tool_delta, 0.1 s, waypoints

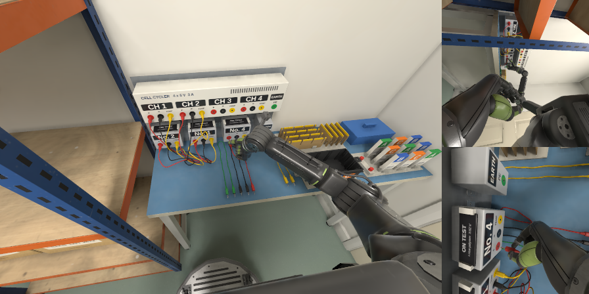R 49 537 488, -71 45 55, 58 81 8, 1, tips 16 36 124, 16 57 125, 6 45 62, -10 43 56, -22 42 51. L -217 565 -60, 75 -66 5, -7 -15 -99, 10, tips 15 -34 125, 21 -59 126, 4 -59 126, -13 -60 122, -28 -62 109. Base. Head -9 49. Camera 612, 0 75 66, 100 0 0

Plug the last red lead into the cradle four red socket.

R507501506500500500499t501508497i501491497m500500501r500500500l500500500 L500500501500500500499t500500500m500500500r500500500l500500500 B500500500 E502500
